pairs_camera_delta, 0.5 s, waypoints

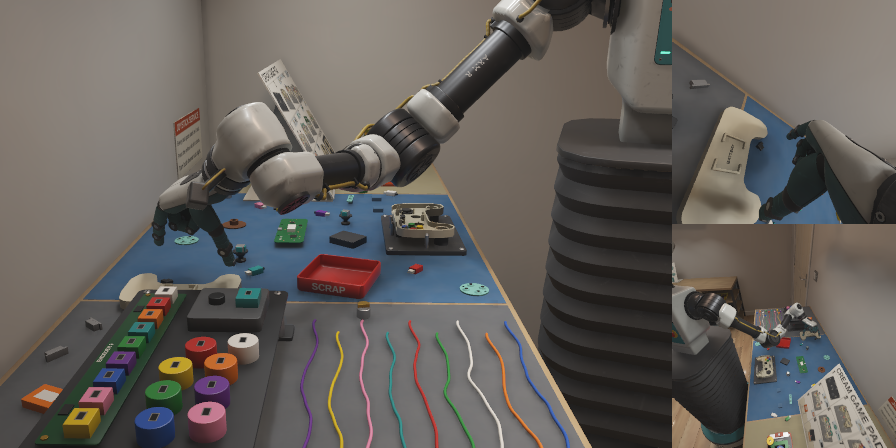R -205 35 913, -1 80 60, -92 -24 30, 71, tips 15 -12 123, 16 105 124, 6 43 74, -10 40 66, -21 39 60. Base. Camera 372, 0 -95 -31

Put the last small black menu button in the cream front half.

position x=-34 y=+30 z=+10 rotation rx=-18.9 ry=+8.0 rz=+3.4 grip=-9 thumb thumb_x=+0 thumb_y=+10 thumb_z=+2 index index_x=-1 index_y=-10 index_z=+2 middle middle_x=+0 middle_y=+0 middle_z=+0 ring ring_x=+0 ring_y=+0 ring_z=+0 little little_x=+0 little_y=+0 little_z=+0 | base forward=+0 left=+0 turn_left=+0.0
